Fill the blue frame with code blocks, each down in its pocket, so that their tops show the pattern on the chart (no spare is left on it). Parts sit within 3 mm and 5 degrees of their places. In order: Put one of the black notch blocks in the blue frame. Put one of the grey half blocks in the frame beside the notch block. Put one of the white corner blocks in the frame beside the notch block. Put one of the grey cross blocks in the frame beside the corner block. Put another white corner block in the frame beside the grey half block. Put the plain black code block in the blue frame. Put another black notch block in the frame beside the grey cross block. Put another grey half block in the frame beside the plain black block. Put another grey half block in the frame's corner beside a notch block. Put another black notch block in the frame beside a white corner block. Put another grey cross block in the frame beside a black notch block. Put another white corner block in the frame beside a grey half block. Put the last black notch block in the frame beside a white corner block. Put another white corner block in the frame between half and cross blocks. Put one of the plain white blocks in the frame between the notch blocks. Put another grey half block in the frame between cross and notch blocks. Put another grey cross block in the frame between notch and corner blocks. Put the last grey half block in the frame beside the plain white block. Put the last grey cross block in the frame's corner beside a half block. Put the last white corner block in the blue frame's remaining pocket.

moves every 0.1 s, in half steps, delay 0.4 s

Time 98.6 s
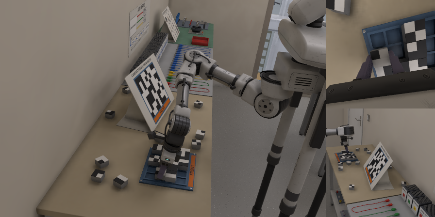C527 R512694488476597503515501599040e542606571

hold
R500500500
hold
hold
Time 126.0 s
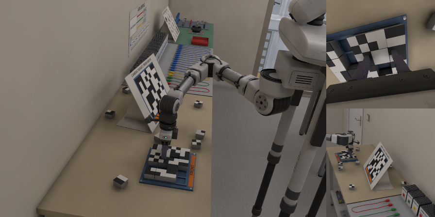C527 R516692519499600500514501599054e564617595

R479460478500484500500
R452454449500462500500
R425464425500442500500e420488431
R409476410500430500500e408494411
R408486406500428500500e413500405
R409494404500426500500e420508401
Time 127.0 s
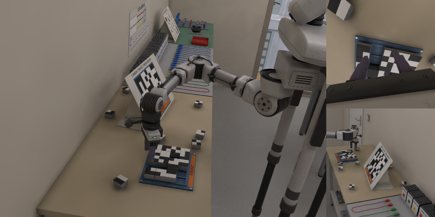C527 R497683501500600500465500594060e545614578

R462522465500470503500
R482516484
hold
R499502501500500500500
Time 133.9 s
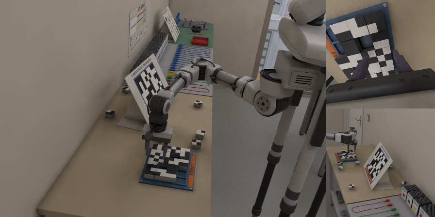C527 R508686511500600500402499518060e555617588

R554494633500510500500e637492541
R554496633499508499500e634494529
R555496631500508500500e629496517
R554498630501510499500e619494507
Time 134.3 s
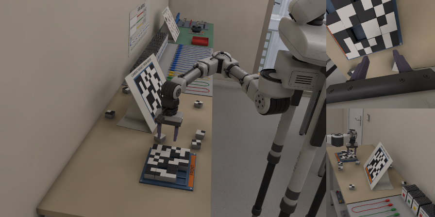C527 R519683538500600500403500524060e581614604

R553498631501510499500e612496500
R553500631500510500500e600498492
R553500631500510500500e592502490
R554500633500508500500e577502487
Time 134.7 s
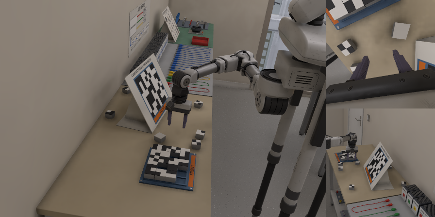C527 R531682565500600500405500530060e609613610

R553500631501508499500e565502486
R553504631501510499500e555504488
R553504631500510500500e543506489
R553506634501510501500e534506490
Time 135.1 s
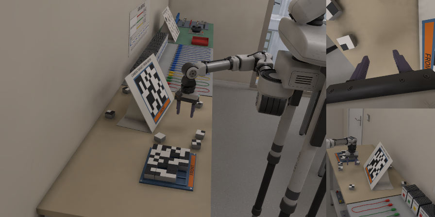C527 R542682592500600500407500537060e631613609

R553506631501508501500e522508494
R548508624501508501500e510510498
R544510612501508501500e499510501
R533514585503506500500
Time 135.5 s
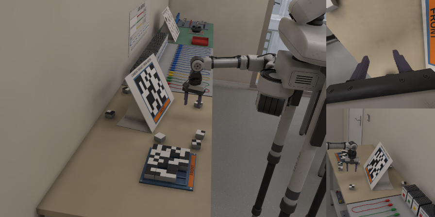C527 R553683619500600499409500542060e642614606

R522514556501504499500
R508510527
R502504510
hold
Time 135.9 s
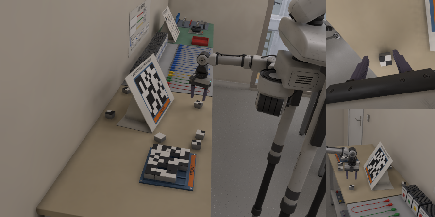C527 R564684645499600499412500548060e645616605

hold
hold
hold
R499502499
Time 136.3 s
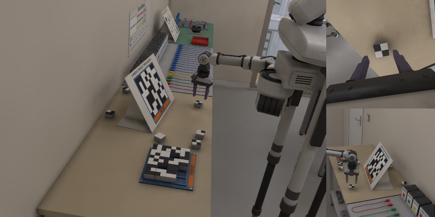C527 R567687652500600499413500549060e644618605

R499504499
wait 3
R499522501
R497540503
R499542501
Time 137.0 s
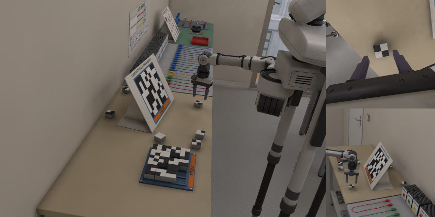C527 R567687652500600500413500549060e644618605

R497528500
R500516500
R500510500
hold
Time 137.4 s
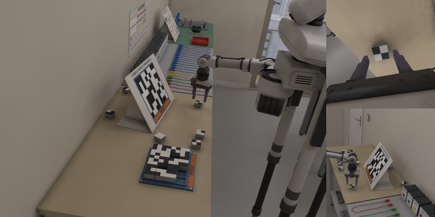C527 R567692652500600500413500549060e644620606

hold
R500500500500500500460
R500500500500500500460
R500500500500500500460
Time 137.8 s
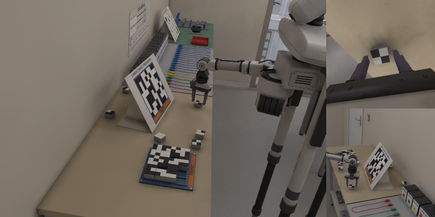C527 R566695652500600500413500549060e643623606

hold
R500500500500500500460
R500500500500500500460
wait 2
R498478496500502500500e503480500
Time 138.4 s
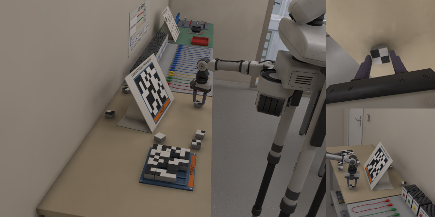C527 R566695652500600500413500549040e643623606

R494456483500504500500
R482446443500512500500
R467458398500522500500e514472494
R457470373500528500500e508474497
R457478367499530499500e497478500
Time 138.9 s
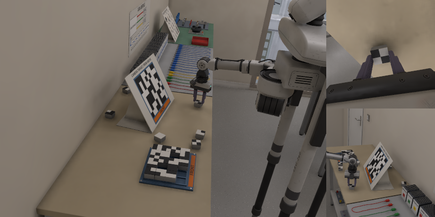C527 R566693652500600500413500550040e643622606

R457484364499530499500e489484503
R457488364499530499500e476488508
R454490364500532500500e464488510
R454490364500532500500e450490513
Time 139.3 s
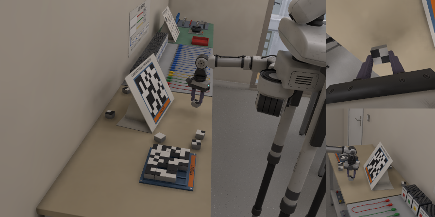C527 R559685631500600501422499562040e646616605

R456492366499530499500e440492515
R456494366499530499500e426492515
R456496366500530500500e414492513
R454496364500530500500e400494511
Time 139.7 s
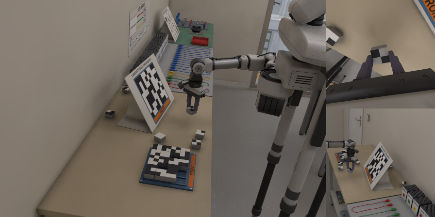C527 R550682604500600501437499578040e641613606

R454496367499530501500e390496504
R454496367499530501500e380496497
R454498367500530500500e369498488
R456498366500530500500e361498477
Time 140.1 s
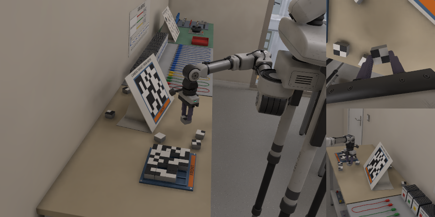C527 R540681577500600501455499589040e627611609

R454500367500532500500e361498464
R454500367499532501500e362500451
R453502366499530501500e362504440
R454502367499530501500e369504427
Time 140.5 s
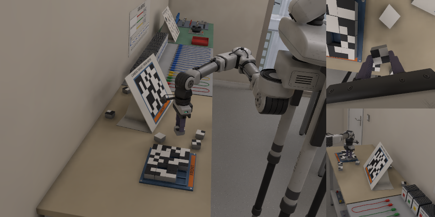C527 R531680549500600501475500597040e602610609

R457506376500528503500e381508419
R462508388500526503500e400508420
R470512415499520501500e427512435
R480514446500514500500e455510458
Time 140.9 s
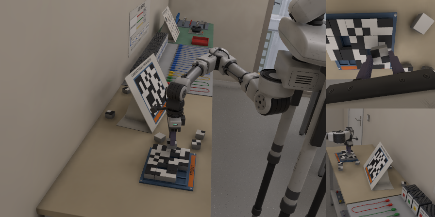C527 R521680522500600500496500600040e573609599

R489510473e480504481
hold
hold
hold
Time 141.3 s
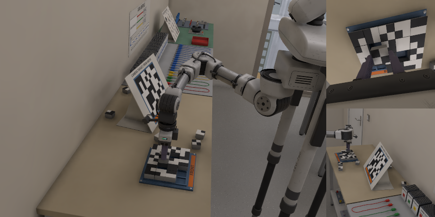C527 R514682501500600500513500599040e552611584

hold
R500508500499500501500
R501518499
R503524500
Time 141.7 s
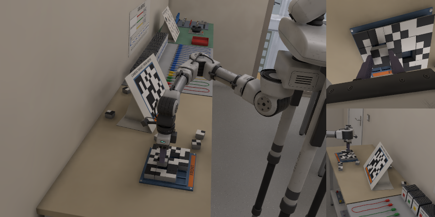C527 R513683499500600500515500599040e549611581

R500522500
R500514500
hold
hold
hold
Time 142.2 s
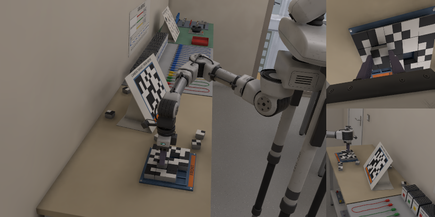C527 R514686499499600500515500599040e549613582

R500510500
R499520501
R500522500
R499514499500500500515
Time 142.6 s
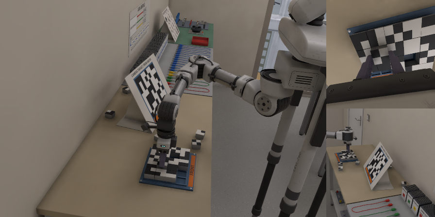C527 R514688499499600500515500599040e549614582

hold
hold
hold
hold
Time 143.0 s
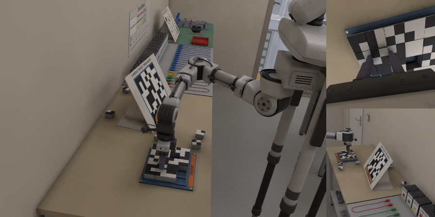C527 R514691499499600500515500599040e548616582

hold
hold
hold
R501482501
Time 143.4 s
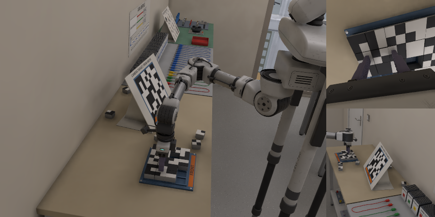C527 R513692499499600500515500599055e548617581

R501462501
R500452500e504470504
R500456500
R500472500
R500488500
hold
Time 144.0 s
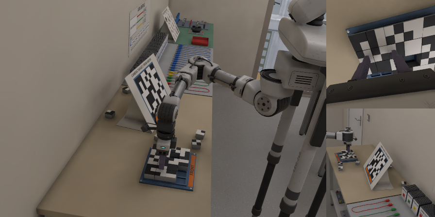C527 R514688499499600500515500599055e549615582

hold
hold
B500498500
B500494500
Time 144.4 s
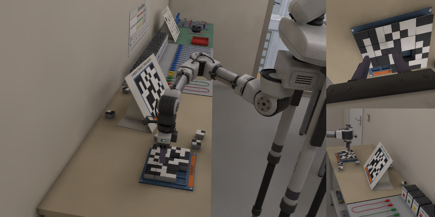C527 R514682499499600500515500599055e549611582

B500489500
B500485500
B500480500
B500476500
B501473500
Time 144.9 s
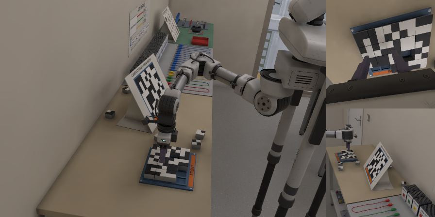C527 R514682499499600500515500599055e549611583

B501470500
B501466500
B500463500
B501460500
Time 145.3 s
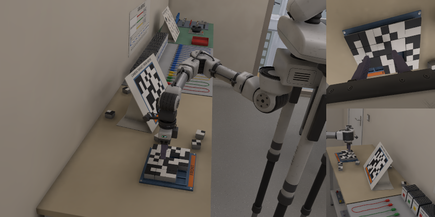C527 R515682507499600500515500599055e550611590

B501458500
B501456500
B500455499
B501454499
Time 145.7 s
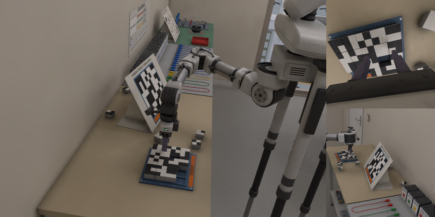C527 R516682520499600500515500599055e552611603

B501454500
B501453500
B501453500
B501454500
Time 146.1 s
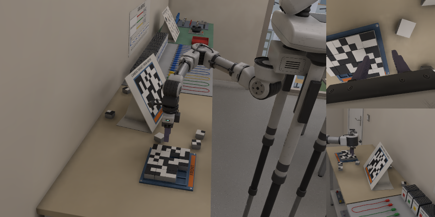C527 R518682538499600500515500599055e554611621

B501456500
B501457500
B501459500
B500461500
